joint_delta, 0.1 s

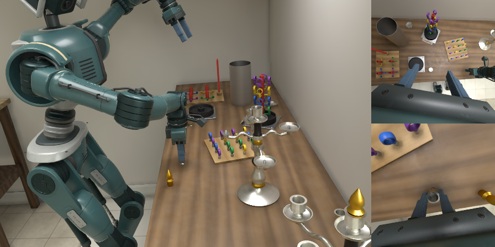R joints 77 27 -104 102 -106 73 78, 401 -71 835, 0 2 -100, 1 -100 -2, 29. L joints 141 64 -115 117 -76 80 36, 437 261 1185, 41 -10 -91, -25 -97 0, 68. Torso joints 426. Base. Camera 516 -1130 1439, -8 91 -41, 99 4 -10

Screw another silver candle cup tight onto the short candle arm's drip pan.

R521509514517521520497471 L500500500501500500500500
